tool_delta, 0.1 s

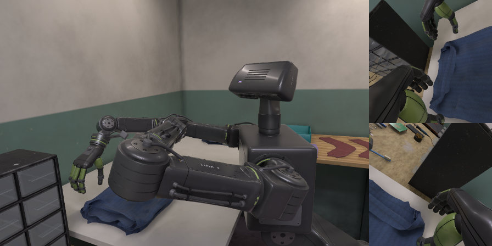R -338 367 773, -1 100 -5, -46 -5 -88, 60, tips 15 9 125, 21 84 125, 4 84 126, -12 85 122, -28 87 109. L -147 355 685, 0 100 0, 99 1 14, 60, tips 15 -9 125, 21 -84 125, 4 -84 125, -12 -85 121, -27 -84 111. Base. Camera 461, -1 20 98, 100 4 0

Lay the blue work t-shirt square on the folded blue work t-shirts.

R499496501502500500500t500500500i500500500m500501499r500500500l500500500 L502500502500500488501t500500500i500500500m500500500r500500500l499497498 B500500500
